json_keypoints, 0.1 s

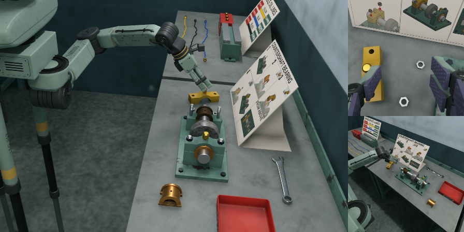R 735 259 998, 62 14 -77, 23 -97 0, 66. Base. Camera 683 -1016 1651, -3 84 -55, 99 8 6
{"arm": {"points": [661.5, 241.4, 1091.3, 725.7, 300.5, 998.4, 745.2, 216.6, 998.4]}, "base": [0.0, 0.0, 0.000]}

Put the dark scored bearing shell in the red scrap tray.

{"arm": {"points": [654.9, 184.4, 1100.8, 725.7, 235.9, 1008.1, 736.2, 150.5, 1008.7]}, "base": [-0.1, -0.2, 0.000]}
